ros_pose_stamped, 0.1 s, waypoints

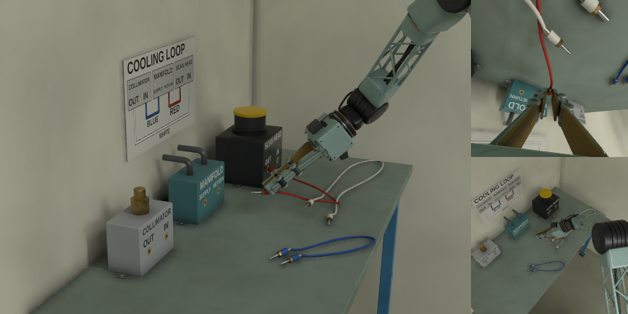R 913 -446 103, 64 43 -64, -54 84 2, 13. Base. Camera 357 1280 787, 34 -88 -32, -93 -36 1
pose: {position: {x: 0.9131, y: -0.4463, z: 0.1028}, orientation: {x: -0.252, y: 0.869, z: 0.127, w: 0.406}}
gripper: {position: 0.0132}
base: {forward: 0.0000, left: 0.0000, turn_left: 0.000}

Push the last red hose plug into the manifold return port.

pose: {position: {x: 0.9384, y: -0.4547, z: 0.0996}, orientation: {x: -0.155, y: 0.894, z: 0.073, w: 0.414}}
gripper: {position: 0.0005}
base: {forward: 0.0004, left: 0.0000, turn_left: 0.001}
